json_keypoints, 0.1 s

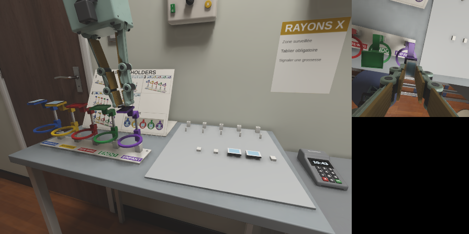R 493 -131 204, 1 -15 -99, 9 -98 15, 23. Camera 135 -400 284, 90 30 -31, 31 -95 -1
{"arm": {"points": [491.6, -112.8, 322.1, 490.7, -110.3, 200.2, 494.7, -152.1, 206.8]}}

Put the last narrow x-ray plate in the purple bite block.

{"arm": {"points": [490.8, -113.1, 317.0, 490.5, -121.9, 197.0, 492.3, -141.6, 200.1]}}
